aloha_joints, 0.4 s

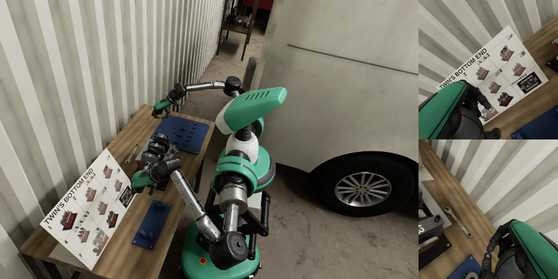R joints 128 67 -113 111 86 -56 26, 536 -232 206, 0 -1 -100, 94 35 0, 4, tips 18 33 107, 19 59 108, 6 45 63, -10 42 56, -22 42 51. L joints 101 101 -63 134 90 -81 33, 380 339 282, -1 1 -100, -100 1 1, 22, tips 15 -21 124, 15 -73 125, 6 -43 74, -10 -40 66, -21 -39 60. Torso joints 229. Base. Camera 96 935 1112, 9 -77 -63, -96 -23 14
[1.762, 1.767, -1.097, 2.340, 1.574, -1.416, 0.585, 0.23, 0.015, -0.021, 0.124, 0.015, -0.073, 0.125, 0.006, -0.043, 0.074, -0.010, -0.040, 0.066, -0.021, -0.039, 0.060, 2.227, 1.162, -1.971, 1.933, 1.508, -0.983, 0.459, 0.04, 0.018, 0.033, 0.107, 0.019, 0.059, 0.108, 0.006, 0.045, 0.063, -0.010, 0.042, 0.056, -0.022, 0.042, 0.051, 0.229, 0.000, 0.000, 0.000]

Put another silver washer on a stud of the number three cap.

[1.762, 1.766, -1.097, 2.340, 1.574, -1.416, 0.586, 0.23, 0.015, -0.021, 0.124, 0.015, -0.073, 0.125, 0.006, -0.044, 0.073, -0.010, -0.040, 0.066, -0.021, -0.039, 0.060, 2.239, 0.959, -1.944, 2.009, 1.431, -1.011, 0.768, 0.00, 0.018, 0.037, 0.104, 0.019, 0.054, 0.105, 0.006, 0.045, 0.063, -0.010, 0.042, 0.056, -0.021, 0.041, 0.052, 0.229, 0.000, 0.000, 0.000]
